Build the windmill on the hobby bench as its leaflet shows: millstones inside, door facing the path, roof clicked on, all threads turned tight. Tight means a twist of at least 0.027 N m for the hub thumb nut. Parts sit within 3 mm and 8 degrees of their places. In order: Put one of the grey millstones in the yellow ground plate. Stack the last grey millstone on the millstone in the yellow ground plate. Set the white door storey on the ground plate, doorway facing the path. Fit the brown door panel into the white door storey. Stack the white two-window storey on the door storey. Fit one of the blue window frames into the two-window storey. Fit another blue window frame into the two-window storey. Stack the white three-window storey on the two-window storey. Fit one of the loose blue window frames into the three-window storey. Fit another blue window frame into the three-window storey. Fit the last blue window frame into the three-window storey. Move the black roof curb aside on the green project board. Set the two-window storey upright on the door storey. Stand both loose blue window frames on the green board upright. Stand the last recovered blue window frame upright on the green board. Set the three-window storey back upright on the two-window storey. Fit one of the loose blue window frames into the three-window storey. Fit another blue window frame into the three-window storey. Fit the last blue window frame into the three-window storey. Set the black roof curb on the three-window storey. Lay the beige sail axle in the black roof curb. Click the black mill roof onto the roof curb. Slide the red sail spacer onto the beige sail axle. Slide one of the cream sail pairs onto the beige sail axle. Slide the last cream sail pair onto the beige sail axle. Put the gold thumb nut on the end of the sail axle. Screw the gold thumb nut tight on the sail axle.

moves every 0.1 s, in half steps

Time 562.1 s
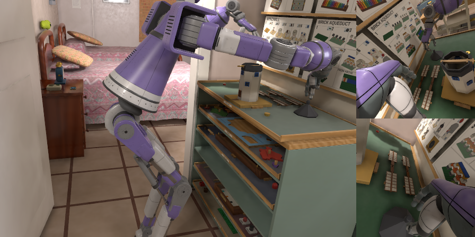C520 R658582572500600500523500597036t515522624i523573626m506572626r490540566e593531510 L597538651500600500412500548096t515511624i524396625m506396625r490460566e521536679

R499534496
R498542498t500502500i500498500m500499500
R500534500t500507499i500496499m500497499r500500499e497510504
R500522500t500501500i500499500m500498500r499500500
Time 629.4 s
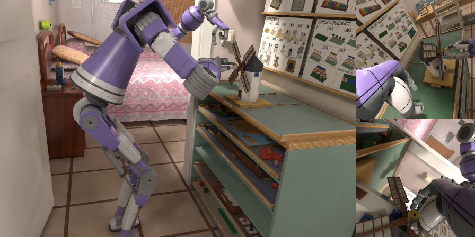C520 R573559602596502529471500596018t514530624i524563625m506563625r490543556e525555491 L560538656500600500412500547016t515475624i515431626m506457574r490460566e491539693

R514500502
R510500504
R508500503t502511497
R506500503
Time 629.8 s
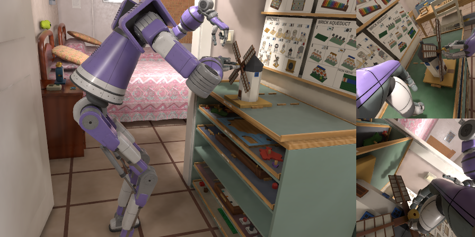C520 R576559602596503529471500596018t514530624i524563625m506563625r490543556e526554492 L560538656500600500412500547016t515475624i515431626m506457574r490460566e491539693

hold
hold
hold
hold
Re486520502
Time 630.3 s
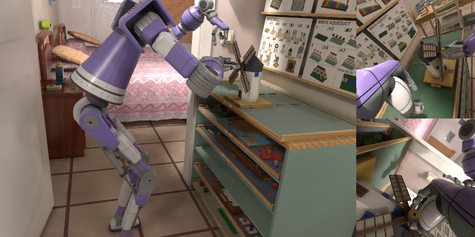C520 R576559603596503529471500596018t515530624i524563625m506563625r490543556e526554492 L560538656500600500412500547016t515475624i515431626m506457574r490460566e491539693

Re471542505
Rt501509498i499495499m500496498e464552510
Rt500507498i499496499e463552514
Rm500496499e461552516
